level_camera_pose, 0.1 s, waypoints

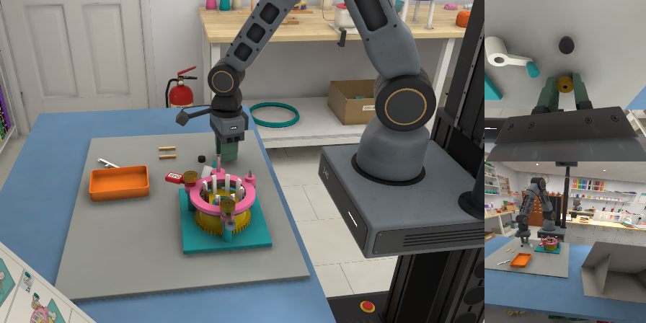R -23 543 942, 0 100 0, -35 0 94, 27. Base. Camera 573, 1 52 86, 100 -3 0
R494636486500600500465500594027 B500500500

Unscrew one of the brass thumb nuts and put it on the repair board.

R494636486500600500464500593035
